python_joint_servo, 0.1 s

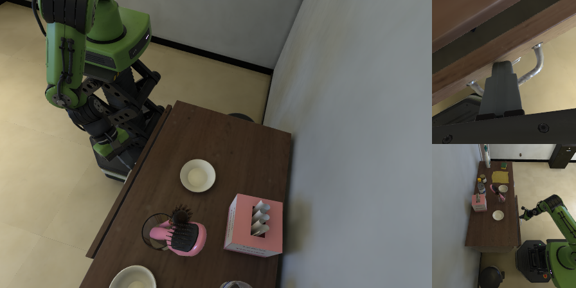R joints 56 69 -23 103 -41 -12 137, 275 -388 158, 45 -16 -88, -34 -94 0, 0. Torso joints 225. Camera 562 -643 842, -5 53 -85, 96 27 11
arm.servo_j([0.986, 1.203, -0.408, 1.800, -0.717, -0.215, 2.396])
arm.gripper.move(0.000)
torso.move(0.225)

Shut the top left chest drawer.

arm.servo_j([0.946, 1.206, -0.382, 1.757, -0.679, -0.202, 2.463])
